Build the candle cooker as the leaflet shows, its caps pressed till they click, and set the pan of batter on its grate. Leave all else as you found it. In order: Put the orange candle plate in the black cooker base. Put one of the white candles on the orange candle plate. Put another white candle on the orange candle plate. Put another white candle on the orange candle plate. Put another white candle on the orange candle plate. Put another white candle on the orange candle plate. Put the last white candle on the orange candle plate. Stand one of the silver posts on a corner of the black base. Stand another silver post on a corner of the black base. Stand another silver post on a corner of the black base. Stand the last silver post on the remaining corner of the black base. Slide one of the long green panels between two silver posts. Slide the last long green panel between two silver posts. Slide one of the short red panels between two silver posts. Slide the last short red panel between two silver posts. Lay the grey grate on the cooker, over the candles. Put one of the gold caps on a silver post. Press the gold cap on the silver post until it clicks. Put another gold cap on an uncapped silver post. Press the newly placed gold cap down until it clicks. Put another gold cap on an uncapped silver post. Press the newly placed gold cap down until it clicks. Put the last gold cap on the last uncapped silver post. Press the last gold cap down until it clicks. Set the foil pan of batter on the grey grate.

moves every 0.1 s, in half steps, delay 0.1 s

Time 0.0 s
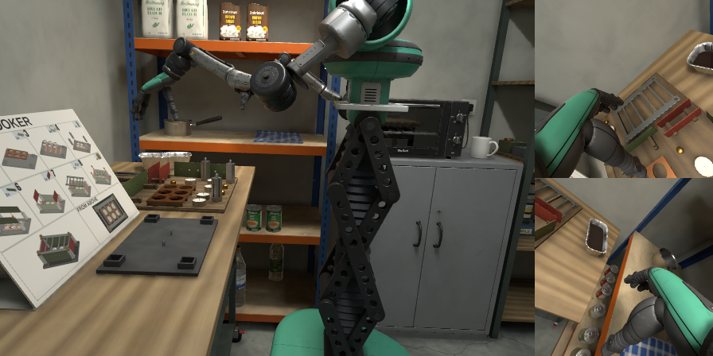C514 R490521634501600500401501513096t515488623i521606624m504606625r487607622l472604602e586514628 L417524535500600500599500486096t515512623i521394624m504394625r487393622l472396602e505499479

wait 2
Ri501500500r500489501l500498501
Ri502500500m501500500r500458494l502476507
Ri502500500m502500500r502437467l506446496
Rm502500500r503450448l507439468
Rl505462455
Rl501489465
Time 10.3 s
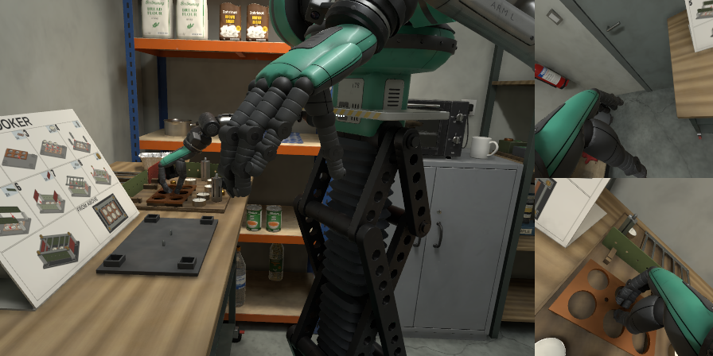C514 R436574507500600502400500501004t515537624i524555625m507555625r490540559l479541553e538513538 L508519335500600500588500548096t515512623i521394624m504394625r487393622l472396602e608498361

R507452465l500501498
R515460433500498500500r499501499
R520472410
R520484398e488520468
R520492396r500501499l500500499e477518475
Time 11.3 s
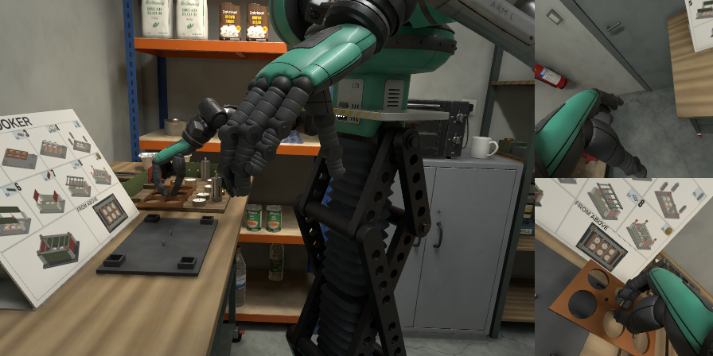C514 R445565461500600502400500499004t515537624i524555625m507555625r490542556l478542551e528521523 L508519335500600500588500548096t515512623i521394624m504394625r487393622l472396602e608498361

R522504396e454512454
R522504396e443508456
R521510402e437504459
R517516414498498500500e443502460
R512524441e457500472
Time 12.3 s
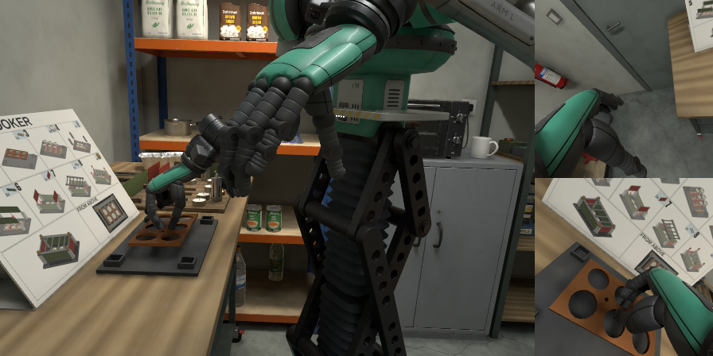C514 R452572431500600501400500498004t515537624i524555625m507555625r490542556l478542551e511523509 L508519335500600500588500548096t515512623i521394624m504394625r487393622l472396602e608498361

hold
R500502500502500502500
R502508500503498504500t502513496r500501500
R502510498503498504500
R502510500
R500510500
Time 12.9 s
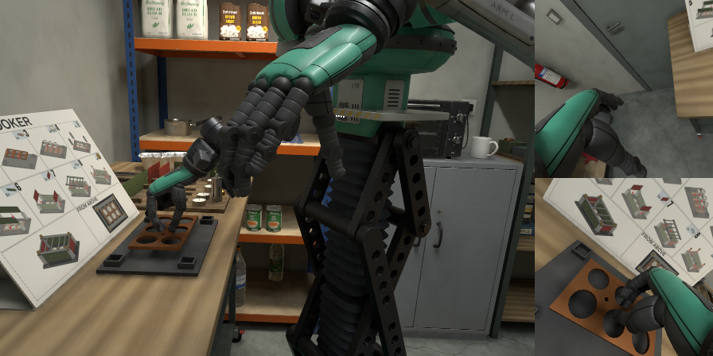C514 R452574431497600503400497497004t516537624i524556625m507555625r490543556l478542551e511523509 L508519335500600500588500548096t515512623i521394624m504394625r487393622l472396602e608498361

R500510500
R500510500
R500506500
R500504500
hold
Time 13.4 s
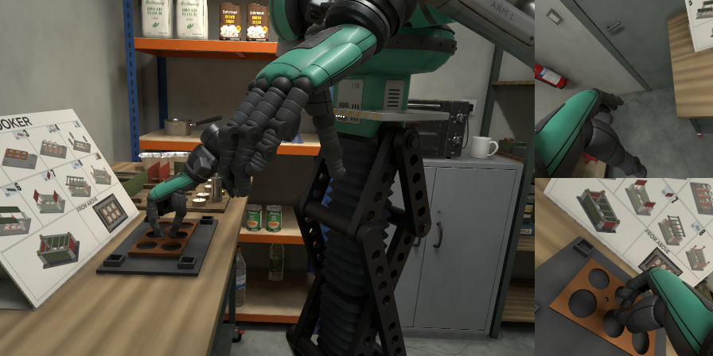C514 R452577431497600503400497497004t516537624i524556625m507555625r490543556l478542551e511523509 L508519335500600500588500548096t515512623i521394624m504394625r487393622l472396602e608498361

hold
Rt501512496m499494498
Rt501506498i499497499m499497499
Rt500499500i500501500m500500499
Rm500501499
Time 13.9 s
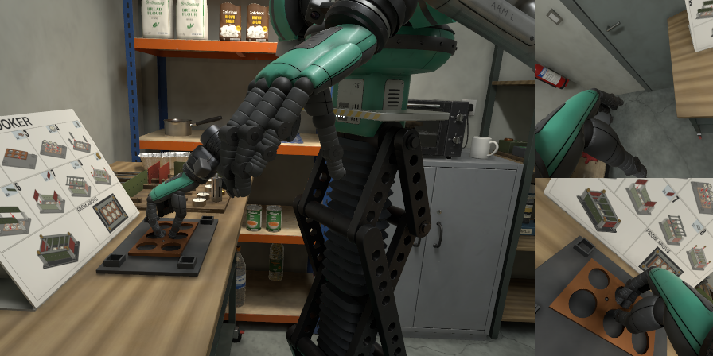C514 R452577431497600503400497497004t516536624i524556625m506555626r490543556l478542551e511523509 L508519335500600500588500548096t515512623i521394624m504394625r487393622l472396602e608498361

Rt500499500i500502500m501502500
Rt500498500i500503500m500504500
Rt500496500i500504500m500505500r500499501l500499501
Rt500492500i500508500m500509500r500500503
Ri500507500m500507500r500498506l500499504
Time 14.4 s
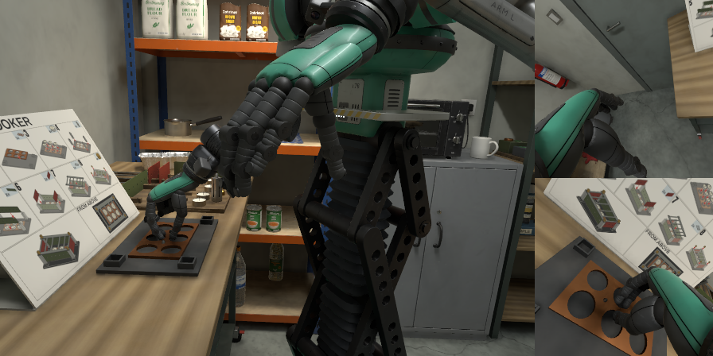C514 R452577431497600503400497497013t516533625i524560625m507560625r490543557l478541551e511523509 L508519335500600500588500548096t515512623i521394624m504394625r487393622l472396602e608498361

Rt499496500r500499503l501498505
Rr500497504l501499506
Rr500498504
Rl501500503
hold
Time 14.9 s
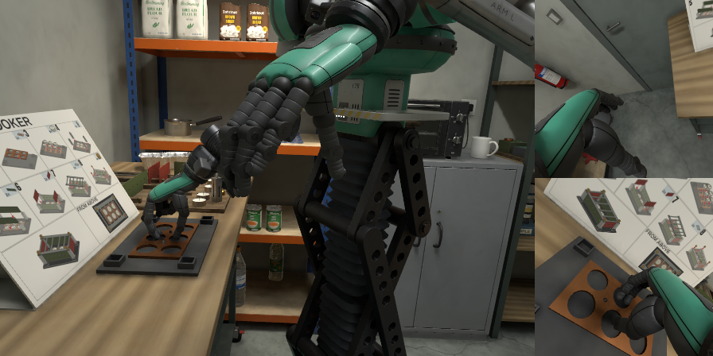C514 R452577431497600503400497497024t515527625i524566625m507566625r490539564l478539558e511523509 L508519335500600500588500548096t515512623i521394624m504394625r487393622l472396602e608498361

Rr500501501
R500500500r500501501
hold
Rr500500501
R500486502t500494500i500506500m500506500
R500462502t500489500i500512500m500512500
R498436512t500489500
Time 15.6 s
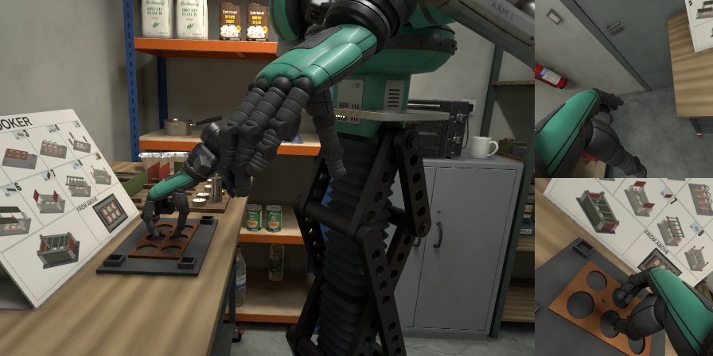C514 R452573431497600503400497497035t515522625i524572625m507572625r490540566l479539559e511523509 L508519335500600500588500548096t515512623i521394624m504394625r487393622l472396602e608498361

R497418526500496500500
R495420550500492498500e489490551
R492432576500488498500
R490450591500486498500
R489468599500484498500
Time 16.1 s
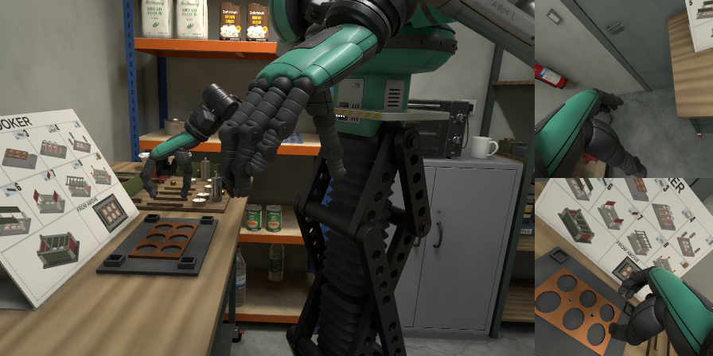C514 R450554446498600503401498489048t515515625i524578625m507578625r490540566l479539559e510519525 L508519335500600500588500548096t515512623i521394624m504394625r487393622l472396602e608498361

R490482589500486500500
R491490571500488500500
R492496557502490500500
R494500548502492500500e499464554
R489502553500492498500
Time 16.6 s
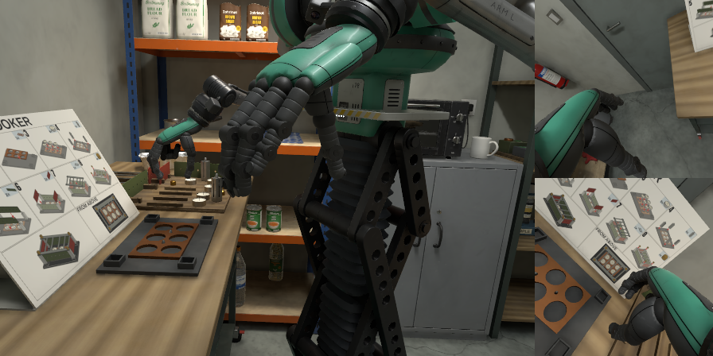C514 R448552465498600503402498478048t515515625i524578625m507578625r490540566l479539559e511509545 L508519335500600500588500548096t515512623i521394624m504394625r487393622l472396602e608498361

R481500570500488498500
R469500585500484500500
R456500591500480500500
R438500585500478498500
R422500570500478498500e456424541
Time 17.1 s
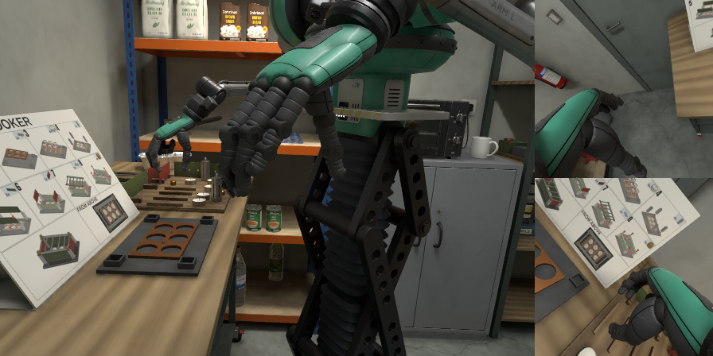C514 R438552486499600502407500463048t515515625i524578625m507578625r490540566l479539559e509491563 L508519335500600500588500548096t515512623i521394624m504394625r487393622l472396602e608498361

R410500553500478498500
R404500538500480498500
R412498523498484500500
R428498513498488500500
R445498507500490500500
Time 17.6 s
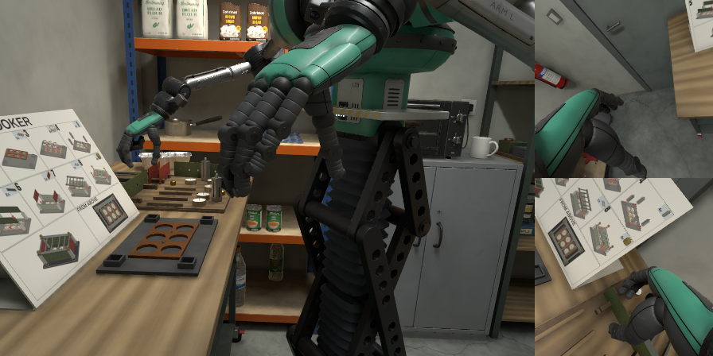C514 R414552496500600502415501448048t515515625i524578625m507578625r490540566l479539559e493477564 L508519335500600500588500548096t515512623i521394624m504394625r487393622l472396602e608498361

R453498504500492500500
R445502501500492500500
R427508500500488500500
R409514502500486500500
R399524503500484500500
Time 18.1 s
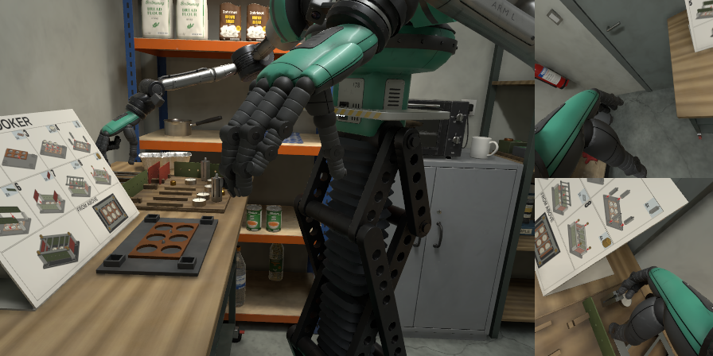C514 R396554497500600502420502440048t515515625i524578625m507578625r490540566l479539559e483484555 L508519335500600500588500548096t515512623i521394624m504394625r487393622l472396602e608498361

R405540500498484500500
R422556498498488500500
R450562497500492502500
R476556499502496502500
R492538501502498502500
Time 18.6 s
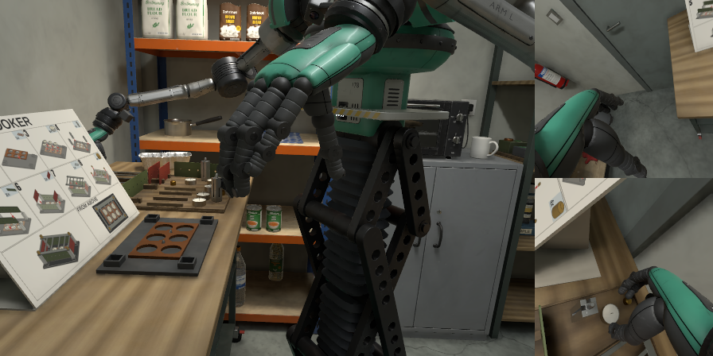C514 R379568497501600501426502433048t515515625i524578625m507578625r490540566l479539559e472494533 L508519335500600500588500548096t515512623i521394624m504394625r487393622l472396602e608498361

R498516502
hold
hold
R500502502
R499512504
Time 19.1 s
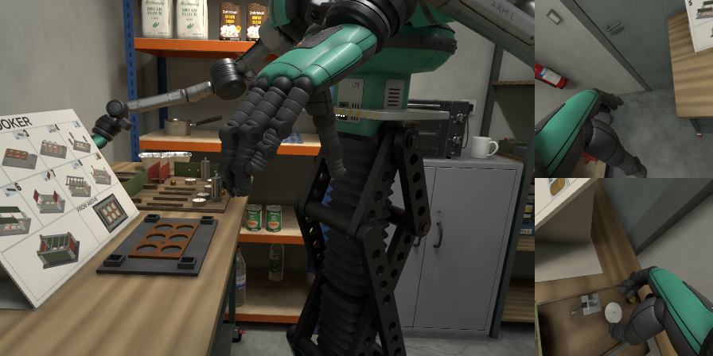C514 R379570497501600502426502432048t515515625i524578625m507578625r490540566l479539559e471494532 L508519335500600500588500548096t515512623i521394624m504394625r487393622l472396602e608498361

R499524506502502502500
R499532506
R501532504500500502500
R500520500
hold
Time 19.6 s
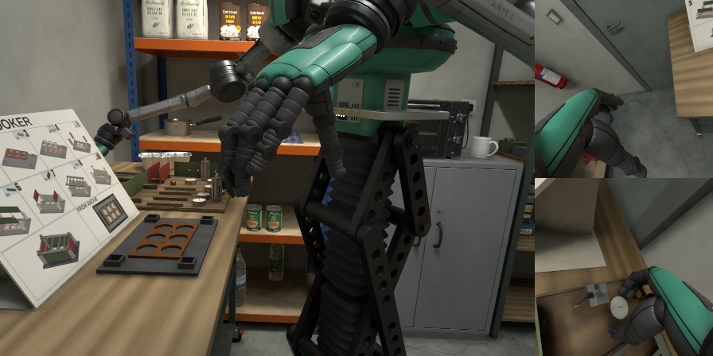C514 R379577498499600502426501433048t515515625i524578625m507578625r490540566l479539559e471496528 L508519335500600500588500548096t515512623i521394624m504394625r487393622l472396602e608498361

hold
Rt500504500i500497500m500497500
Rt500506500i500495500m500495500
Rt500506500i500495500
Rt500505500i500495500m500495500
Rt500505500i500495500m500495500
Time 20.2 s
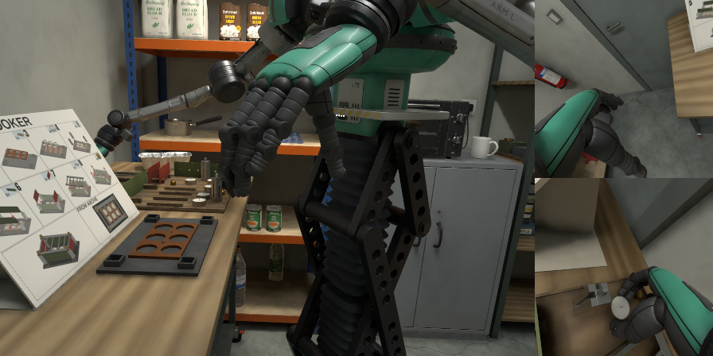C514 R379577498499600502426501433038t515521625i524573625m507573625r490540566l479539559e471496528 L508519335500600500588500548096t515512623i521394624m504394625r487393622l472396602e608498361

Rt500504500i500495500m500495500
Rt500500499i499500500m500498500
Rt501505498i499498499
Rt501510498i499496499m499497499r500500498l500500498
Rt501512498i500495499r500500497
